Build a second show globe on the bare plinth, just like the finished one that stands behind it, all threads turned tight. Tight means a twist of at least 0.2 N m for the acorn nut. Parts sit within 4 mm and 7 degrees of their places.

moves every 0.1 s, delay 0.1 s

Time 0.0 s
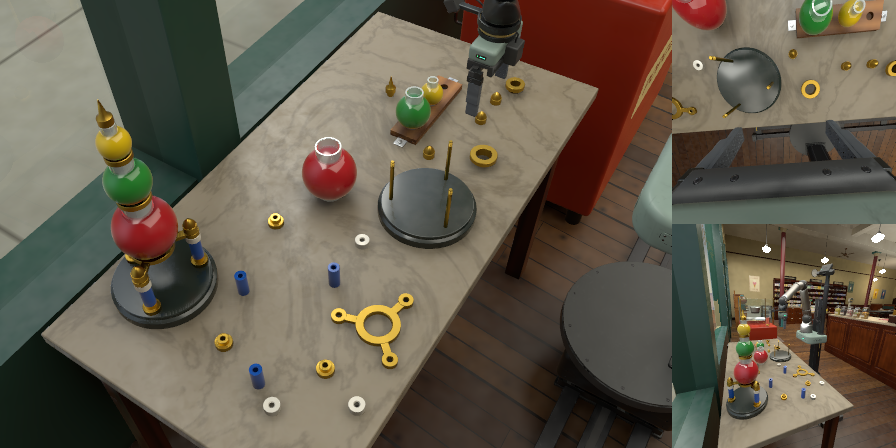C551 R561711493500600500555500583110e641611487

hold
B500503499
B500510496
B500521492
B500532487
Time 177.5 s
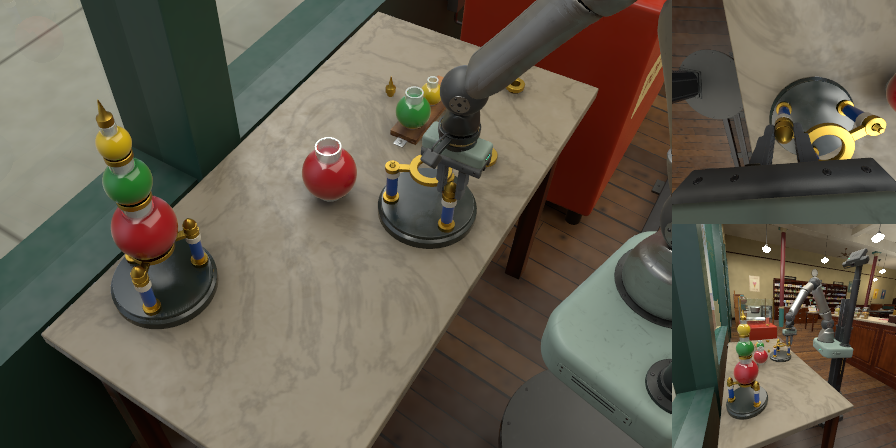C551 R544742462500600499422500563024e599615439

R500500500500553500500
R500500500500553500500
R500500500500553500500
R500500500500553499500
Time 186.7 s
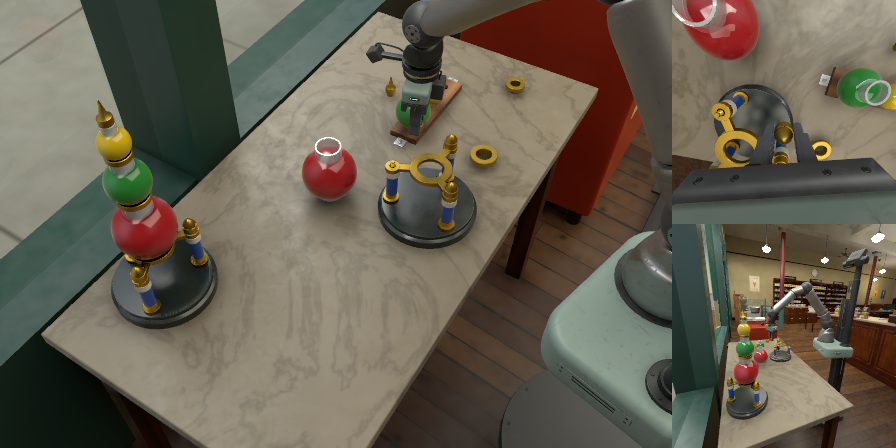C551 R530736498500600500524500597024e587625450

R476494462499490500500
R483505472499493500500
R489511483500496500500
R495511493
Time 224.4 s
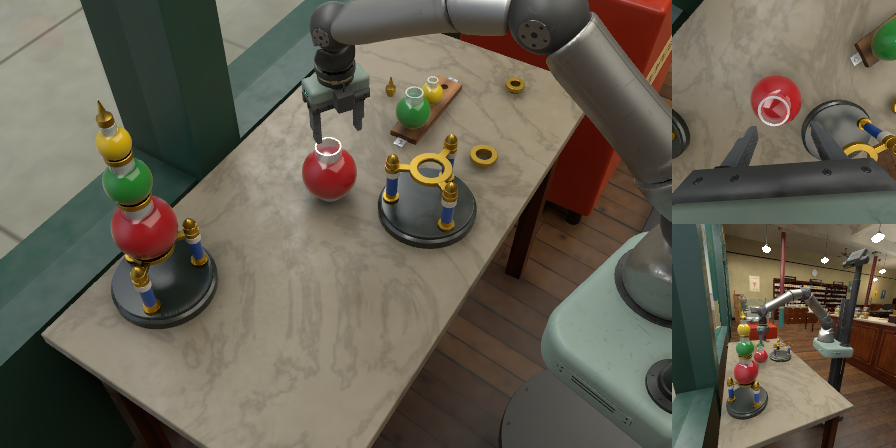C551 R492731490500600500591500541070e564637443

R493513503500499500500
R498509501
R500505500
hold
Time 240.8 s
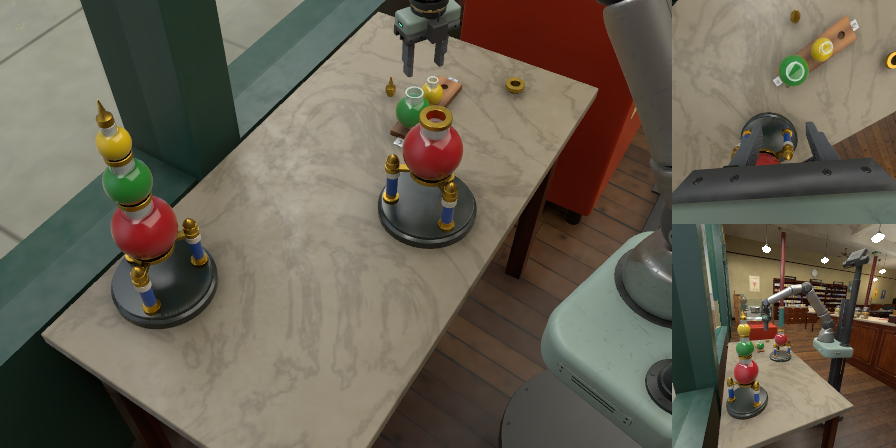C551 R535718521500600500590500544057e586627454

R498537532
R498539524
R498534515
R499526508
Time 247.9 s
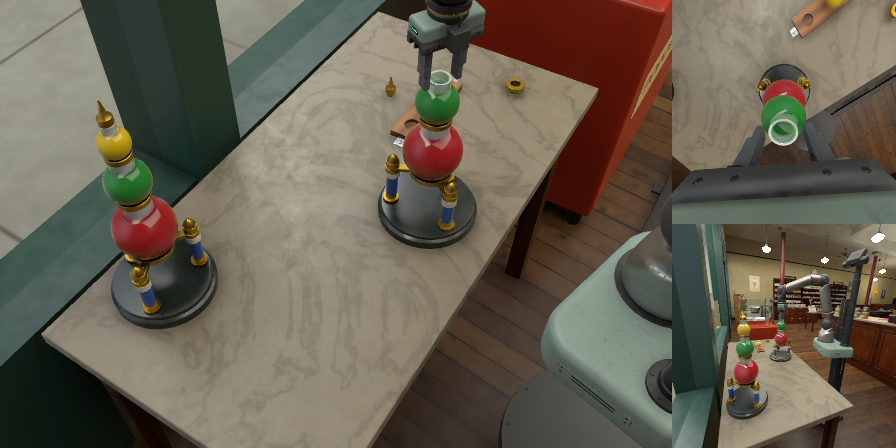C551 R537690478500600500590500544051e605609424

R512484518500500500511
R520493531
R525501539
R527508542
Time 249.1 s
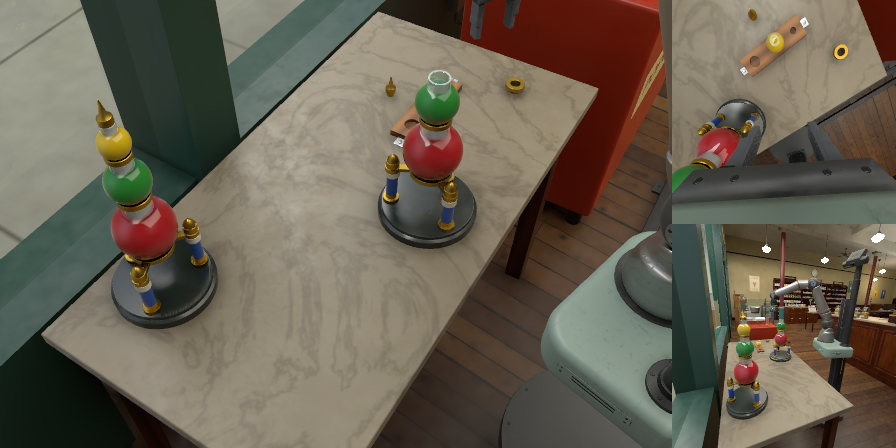C551 R567700525500600500590500544062e603615444

R524527537
R524529536
R523530536
R523532535
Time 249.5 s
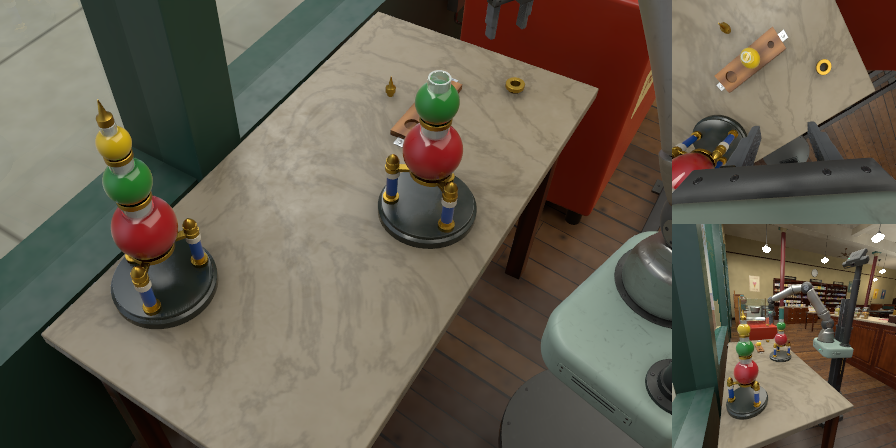C551 R578713541500600500590500544062e601623457

R522534533
R520536531
R519538529
R518540528
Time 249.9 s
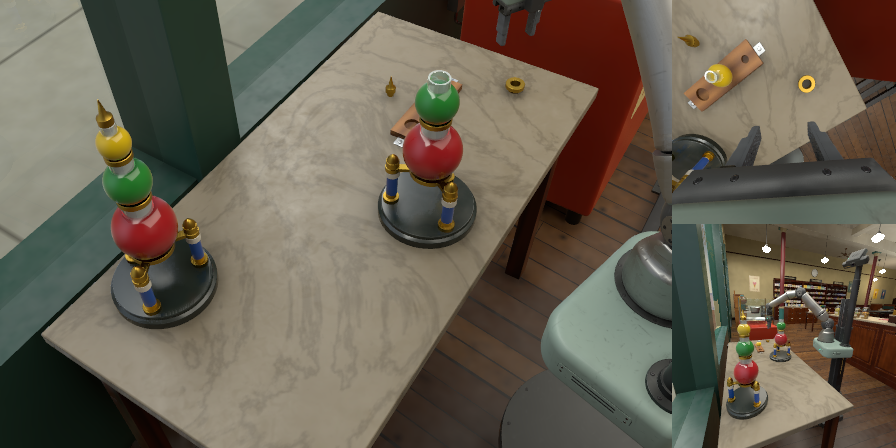C551 R587728555500600500590500544062e602633472

R516542525
R514545521
R511545517
R508544512
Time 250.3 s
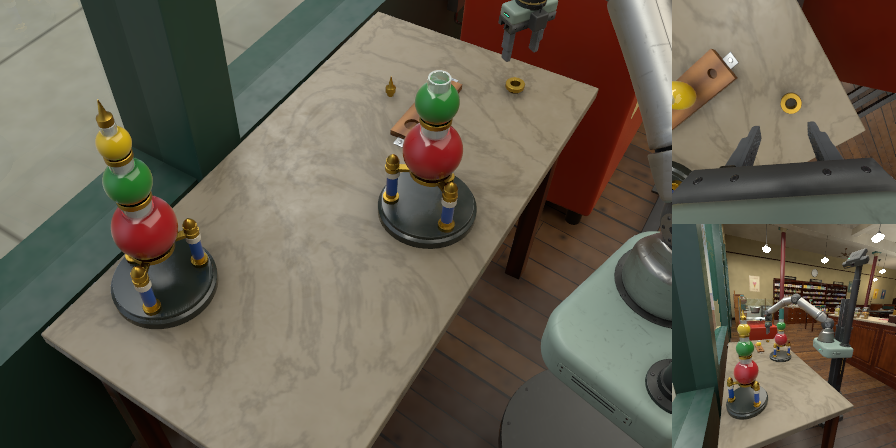C551 R594748566500600500590500544062e604647484

R504537507
R502527503
R501517501
R500510500
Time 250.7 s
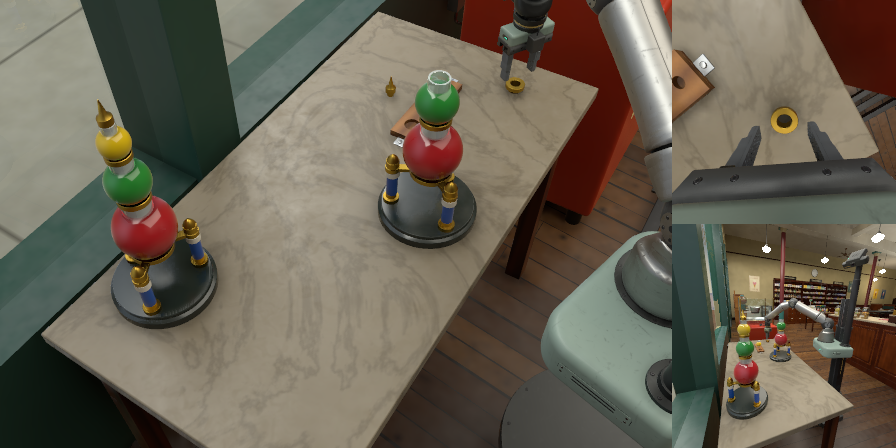C551 R596762569500600500590500544062e605657491

R500505500
hold
hold
hold
R500508500
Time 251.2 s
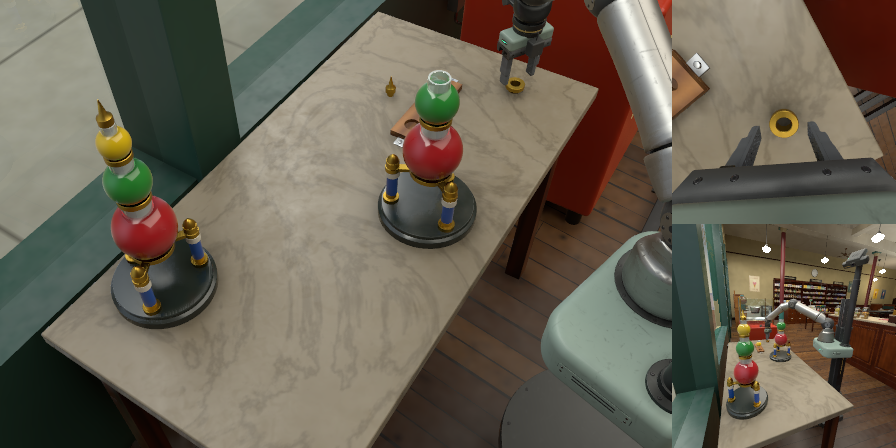C551 R596764569500600500590500544062e604659491

R500516500
R500517500
R500512500
R499507500
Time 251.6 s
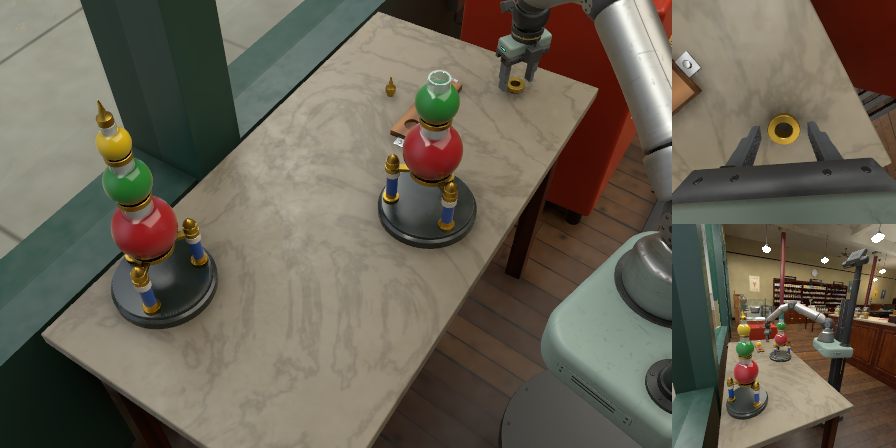C551 R596769569500600500590500544062e604662493

hold
hold
R500500500500500500460
R500500500500500500460
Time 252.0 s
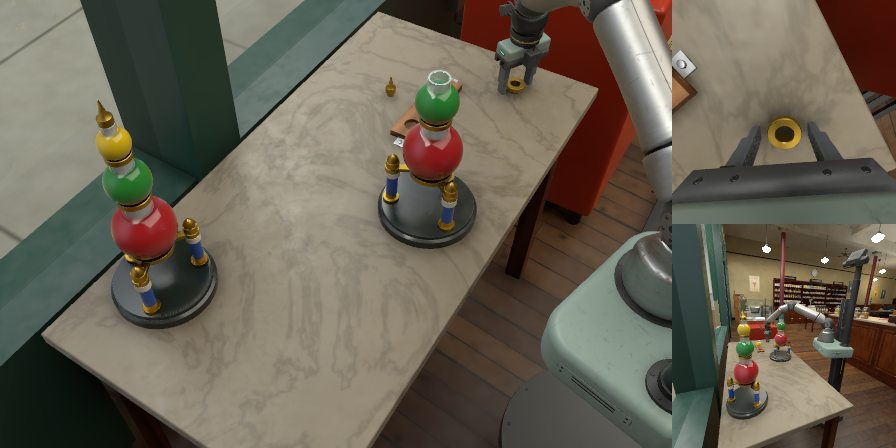C551 R596771569500600500590500544062e604663493

R500500500500500500460
R500500500500500500490
R500500500500500500490
R500500500500500500490
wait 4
R500490500
R500478499
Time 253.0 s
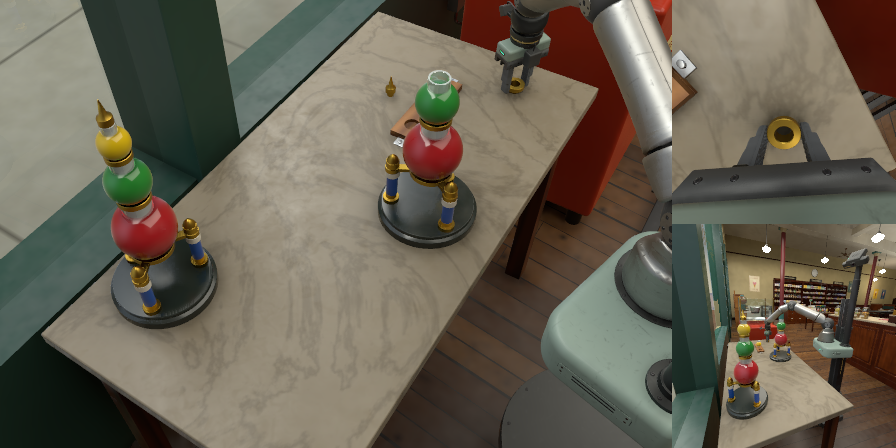C551 R596771569500600500590500544043e604663493

R498463496
R495453492
R492448488
R489449483
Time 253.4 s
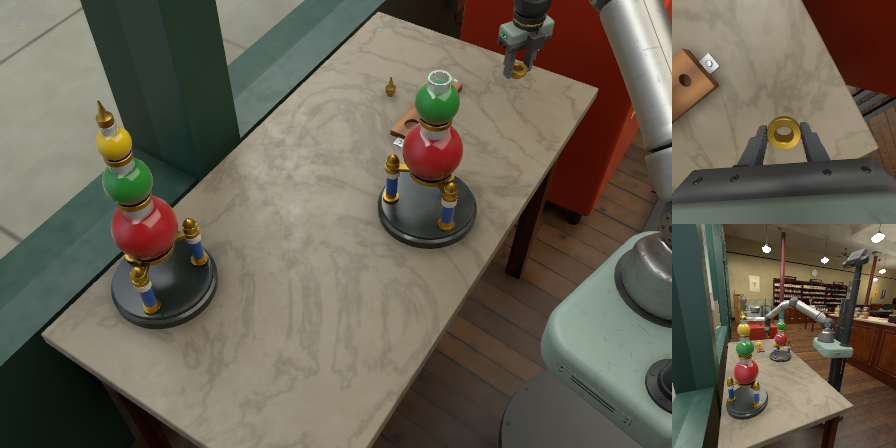C551 R595756567500600501590500544043e604653488

R486451478
R484453476e492468471
R482456473
R480458470
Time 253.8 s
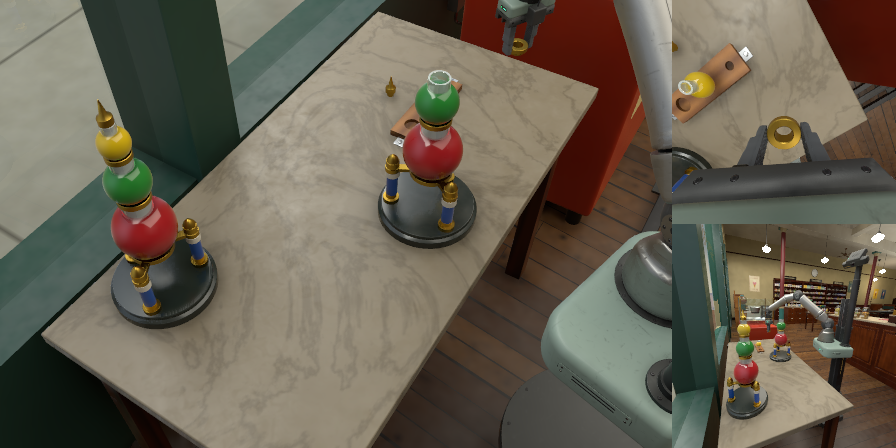C551 R589735558500600501590500544043e602638476

R480460468
R478462467
R477464466
R476465464
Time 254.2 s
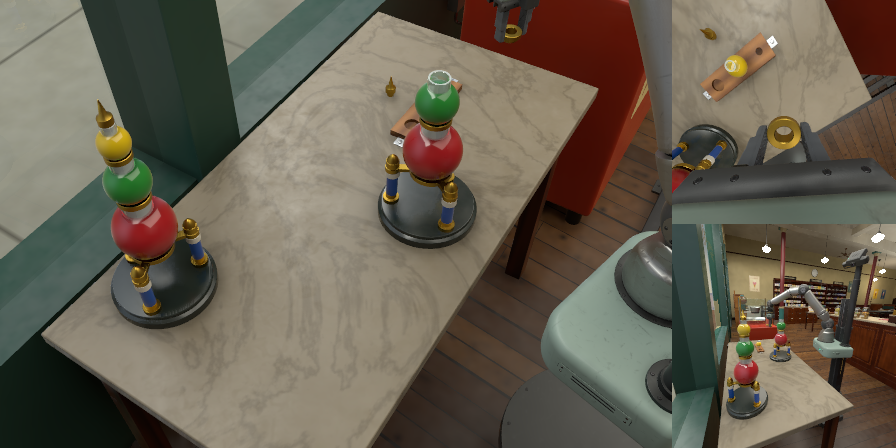C551 R580717544500600501590500544043e601626462

R476467463
R475468462
R475470462
R474471461
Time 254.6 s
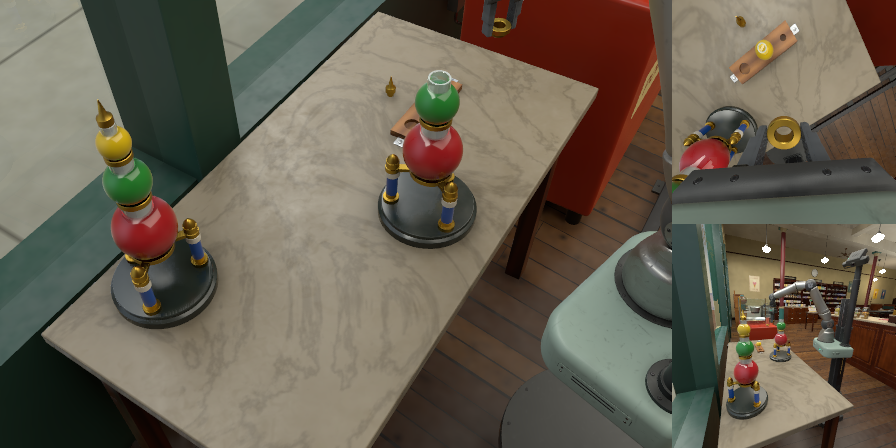C551 R569702528500600501590500544043e602617447

R474473460
R473475459
R473476458
R472478458
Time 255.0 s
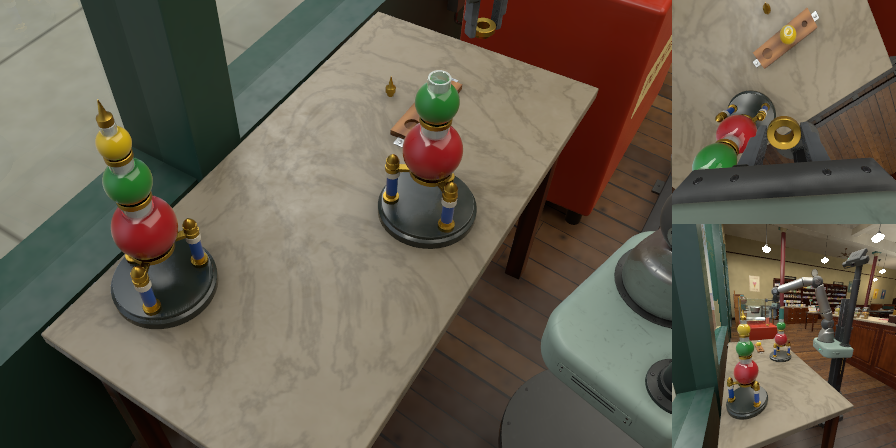C551 R558690510500600501590500544043e604611434

R472481457
R471484457
R473489458
R475496462
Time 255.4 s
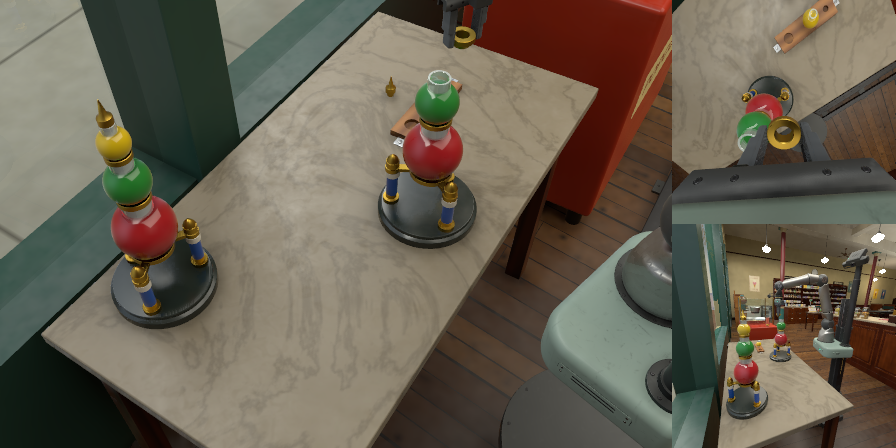C551 R545681491500600501590500544043e607609426

R482505473
R490512485
R496511494
R499507498
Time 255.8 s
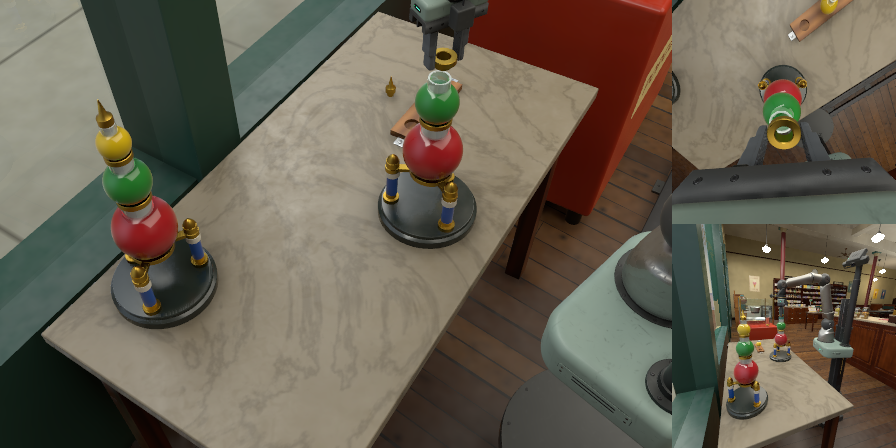C551 R537683479500600500590500544043e607608422

R500503500
hold
hold
R500503500
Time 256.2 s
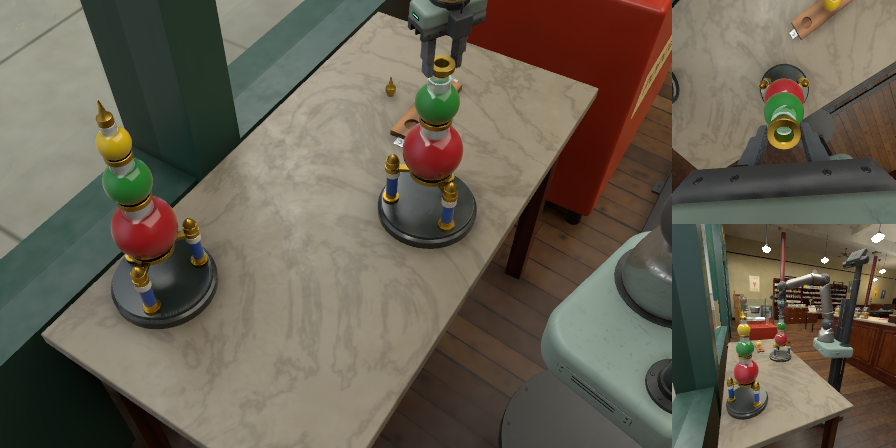C551 R537685478500600500590500544043e606608423

R499507500
R499508500
R500508500
R500507500
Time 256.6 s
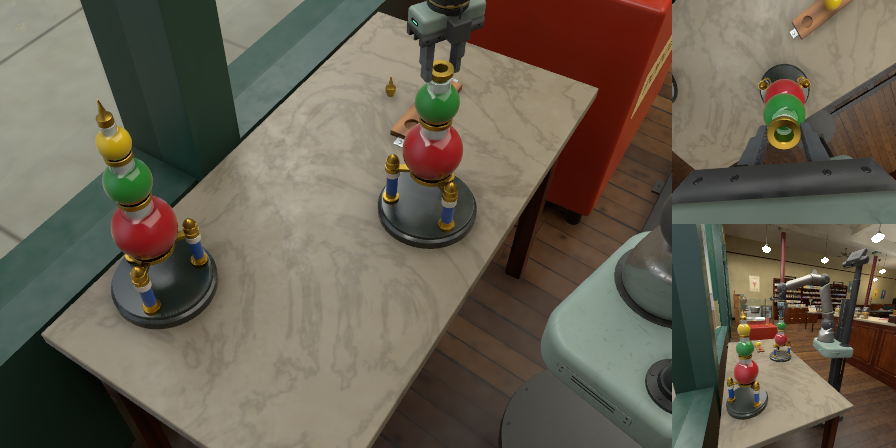C551 R537688478500600500590500544043e606608423

R500506500
R500504500
hold
hold
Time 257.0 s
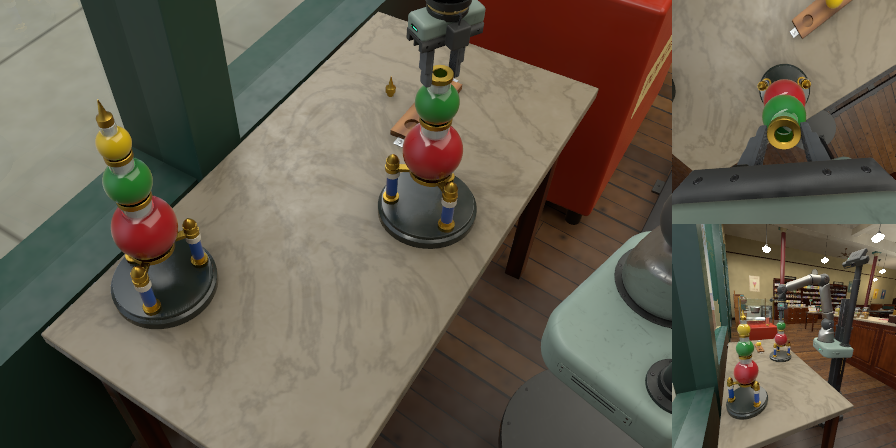C551 R537690478500600500590500544043e605609423

R500501500500500500513
hold
hold
hold
R500495500
